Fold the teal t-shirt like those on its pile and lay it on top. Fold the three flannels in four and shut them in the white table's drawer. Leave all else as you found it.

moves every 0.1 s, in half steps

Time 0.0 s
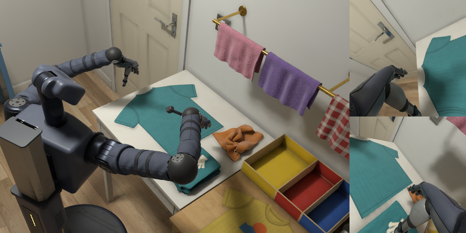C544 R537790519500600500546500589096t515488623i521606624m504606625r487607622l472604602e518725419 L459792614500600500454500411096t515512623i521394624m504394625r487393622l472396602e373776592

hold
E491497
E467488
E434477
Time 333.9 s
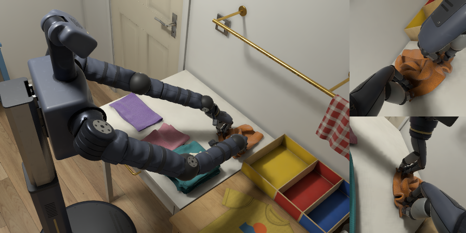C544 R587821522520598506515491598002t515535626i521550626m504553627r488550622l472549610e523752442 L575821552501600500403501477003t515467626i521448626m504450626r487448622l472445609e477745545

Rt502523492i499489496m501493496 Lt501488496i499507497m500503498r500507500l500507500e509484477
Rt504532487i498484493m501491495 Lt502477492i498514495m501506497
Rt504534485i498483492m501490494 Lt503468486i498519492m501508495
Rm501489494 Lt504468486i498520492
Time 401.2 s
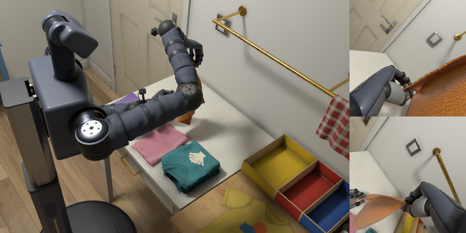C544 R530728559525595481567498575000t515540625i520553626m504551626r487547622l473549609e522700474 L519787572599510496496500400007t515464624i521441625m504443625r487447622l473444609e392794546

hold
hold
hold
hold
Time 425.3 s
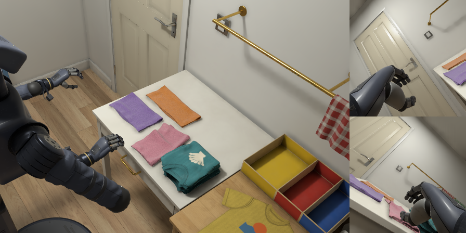C544 R453808513566551555539414533031t515524625i521570625m504570625r487570621l473573609e465777425 L394798609561564547453577457038t515480624i521427625m504426625r487426622l472425609e294776524

R500550473504500496500
R500560476504500496500e471522477
R500566479503500497500
R498572480502500496500
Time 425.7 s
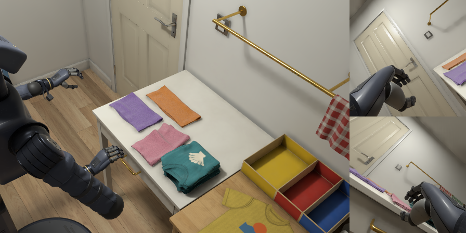C544 R453821508568547556537412530031t515524625i521570625m504570625r487570621l473573609e459782421 L394798609561564547453577457038t515480624i521427625m504426625r487426622l472425609e294776524

R501574483503500494500
R502580487
R502578490503500497500
R500548494
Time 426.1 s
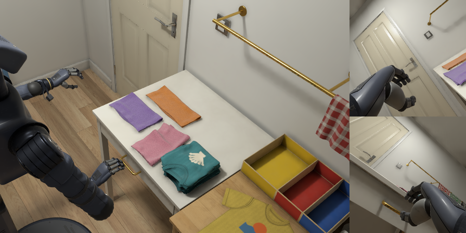C544 R453836506569544557534410528031t515524625i521570625m504570625r487570621l473573609e450787422 L394798609561564547453577457038t515480624i521427625m504426625r487426622l472425609e294776524

hold
hold
hold
R506508513
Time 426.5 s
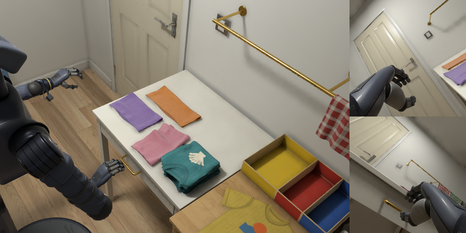C544 R453838506569544557534410528031t515524625i521570625m504570625r487570621l473573609e449787423 L394798609561564547453577457038t515480624i521427625m504426625r487426622l472425609e294776524

R512518525
R514518528
R514516522
R516514518e496498522
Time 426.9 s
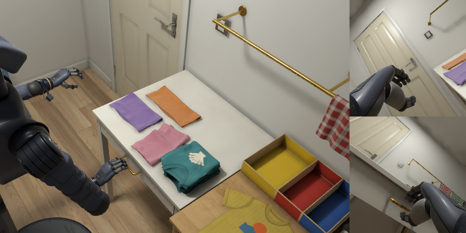C544 R456841511569544557534410528031t515524625i521570625m504570625r487570621l473573609e446788427 L394798609561564547453577457038t515480624i521427625m504426625r487426622l472425609e294776524

R518512514
R516510515
R516510515
R515508513
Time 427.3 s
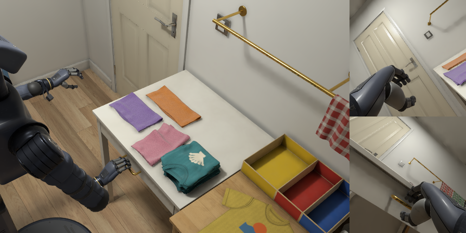C544 R460844514569544557534410528031t515524625i521570625m504570625r487570621l473573609e445788431 L394798609561564547453577457038t515480624i521427625m504426625r487426622l472425609e294776524

R514506509
R508504506
hold
hold
hold
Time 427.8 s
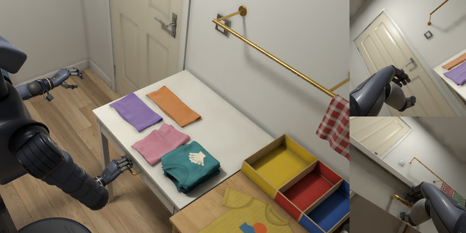C544 R462845516569544557534410528031t515524625i521570625m504570625r487570621l473573609e444788433 L394798609561564547453577457038t515480624i521427625m504426625r487426622l472425609e294776524

hold
Rt500505500i500497500m500495500r500496500l500496500
Rt500506500i500496500l500495500
Rt500506500i500496500m500494500r500496500l500495500
Rt500505500i500496500m500494500r500496500l500495500
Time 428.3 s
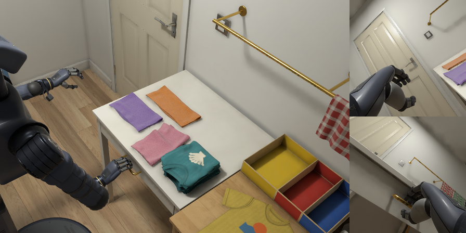C544 R462845516569544557534410528020t515530625i521566625m504564626r487566621l472568609e444788433 L394798609561564547453577457038t515480624i521427625m504426625r487426622l472425609e294776524

Rt500505500i500496500m500494500r500496500l500496500
Rt500505500i500496500m500494500r500496500l500496500
Rt500505500i500496500m500494500r500496500l500496500
Rt500505500i500495500m500494500r500496500l500496500
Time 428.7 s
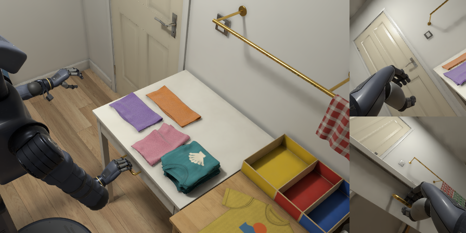C544 R462845516569544557534410528008t515536625i521561625m504556626r487560621l472562609e444788433 L394798609561564547453577457038t515480624i521427625m504426625r487426622l472425609e294776524

Rt500505500i500495500m500494500r500496500l500496500
Rt500506499i500495500m500495499r500496500l500496500
Rt500505500i500495500m500499499r500495500l500496500
Rt500501500i500495500r501500500l500496500
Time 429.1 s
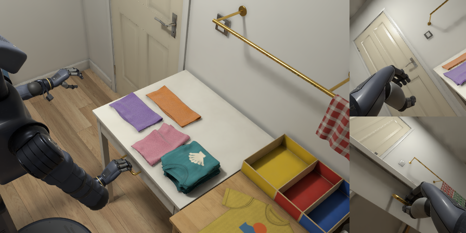C544 R462845516569544557534410528000t515540625i521556626m504553626r487557622l472557609e444788433 L394798609561564547453577457038t515480624i521427625m504426625r487426622l472425609e294776524

Rt500508497i500497498m500496498r501498499l500492500
Rt502523490i499490495m501492497r501496499l500497500
Rt504535481i498483492m501489495r500495498l501498499
Rt505538478i498482491m501489494r500495498l502496499
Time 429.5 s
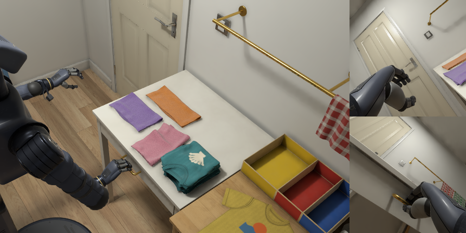C544 R462845516569544557533410529000t515543624i518553624m504550625r487556621l472556609e444788433 L394798609561564547453577457038t515480624i521427625m504426625r487426622l472425609e294776524

Rr500495498l502496499
R497498497t505535480i500483492m500491495l502496499
R493498495i495485493m500492496
R489498494
